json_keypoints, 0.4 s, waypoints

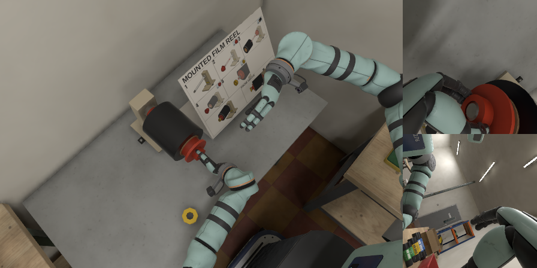R 452 -147 448, 15 79 -60, -39 60 70, 81, tips 13 -13 102, 18 91 103, 3 92 104. L 556 -74 149, 100 -2 2, -2 14 99, 35, tips 13 -15 104, 18 -63 105, 3 -62 106. Base. Camera 307 124 1053, 30 -26 -92, -72 -69 -4
{"right": {"points": [433.5, -241.1, 519.2, 471.2, -176.9, 412.5, 432.4, -116.2, 482.8], "thumb": [13.1, -12.6, 102.2], "index": [17.7, 91.2, 103.2], "middle": [3.2, 91.6, 104.5]}, "left": {"points": [436.4, -71.3, 146.6, 555.7, -70.3, 176.5, 556.8, -77.8, 122.4], "thumb": [13.3, -15.1, 104.3], "index": [17.7, -62.7, 105.3], "middle": [3.2, -61.8, 105.6]}, "base": [0.0, 0.0, 0.000]}

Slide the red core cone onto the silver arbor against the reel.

{"right": {"points": [434.9, -241.0, 518.8, 472.4, -176.8, 412.0, 433.8, -116.1, 482.3], "thumb": [13.2, -12.0, 102.7], "index": [17.7, 92.0, 102.9], "middle": [3.3, 91.8, 104.5]}, "left": {"points": [447.4, -71.3, 147.6, 567.0, -71.5, 169.6, 567.7, -76.9, 130.4], "thumb": [13.2, -43.9, 96.3], "index": [17.4, -40.4, 99.2], "middle": [4.0, -50.2, 102.1]}, "base": [0.1, -0.1, 0.000]}
